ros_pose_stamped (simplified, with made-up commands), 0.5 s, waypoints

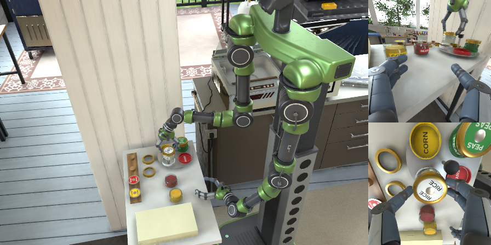R 432 -361 967, -1 1 -100, -100 10 1, 62, tips 0 -40 145, 12 38 146, -12 41 147. L 331 -92 898, 68 -73 -1, -73 -68 -1, 88, tips 0 53 146, 12 -52 147, -12 -52 147. Base. Camera 764 1060 2336, -23 -74 -63, -94 33 -5
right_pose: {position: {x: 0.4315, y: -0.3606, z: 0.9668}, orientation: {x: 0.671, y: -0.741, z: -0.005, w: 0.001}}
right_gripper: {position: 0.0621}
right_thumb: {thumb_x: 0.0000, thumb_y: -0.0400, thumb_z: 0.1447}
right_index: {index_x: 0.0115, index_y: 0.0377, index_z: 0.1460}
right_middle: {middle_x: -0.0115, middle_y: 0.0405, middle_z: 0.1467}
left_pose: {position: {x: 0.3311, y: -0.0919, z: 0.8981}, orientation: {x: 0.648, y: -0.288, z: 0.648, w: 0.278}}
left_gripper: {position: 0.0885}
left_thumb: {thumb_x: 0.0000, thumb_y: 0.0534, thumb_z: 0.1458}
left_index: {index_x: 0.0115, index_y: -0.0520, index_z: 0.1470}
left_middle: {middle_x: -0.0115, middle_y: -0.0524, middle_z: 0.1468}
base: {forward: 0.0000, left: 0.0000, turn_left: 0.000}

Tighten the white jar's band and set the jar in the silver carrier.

right_pose: {position: {x: 0.4365, y: -0.3590, z: 0.9596}, orientation: {x: 0.678, y: -0.735, z: -0.003, w: 0.001}}
right_gripper: {position: 0.0477}
right_thumb: {thumb_x: 0.0000, thumb_y: -0.0094, thumb_z: 0.1369}
right_index: {index_x: 0.0115, index_y: 0.0136, index_z: 0.1414}
right_middle: {middle_x: -0.0115, middle_y: 0.0132, middle_z: 0.1415}
left_pose: {position: {x: 0.3311, y: -0.0918, z: 0.8985}, orientation: {x: 0.648, y: -0.288, z: 0.648, w: 0.278}}
left_gripper: {position: 0.0878}
left_thumb: {thumb_x: 0.0000, thumb_y: 0.0533, thumb_z: 0.1459}
left_index: {index_x: 0.0115, index_y: -0.0516, index_z: 0.1471}
left_middle: {middle_x: -0.0115, middle_y: -0.0523, middle_z: 0.1467}
base: {forward: 0.0000, left: -0.0001, turn_left: 0.000}
